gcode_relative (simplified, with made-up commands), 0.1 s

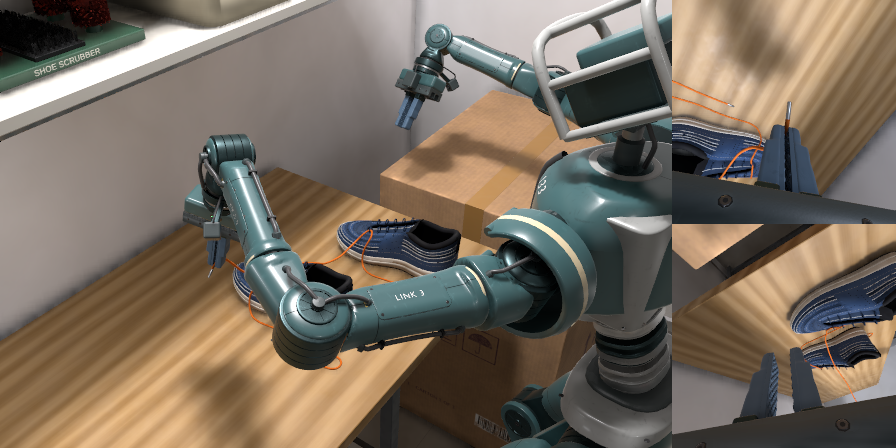R 619 -198 221, -2 61 -79, -99 11 11, 14. L 480 442 257, 23 10 -97, 85 46 25, 2. Base. Camera -278 889 919, 59 -56 -57, -70 -71 -3

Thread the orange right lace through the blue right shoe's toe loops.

T2 G91 G1 X-2.9 Y-10.9 Z15.1 A0.6 B-4.8 C1.8 S0.0
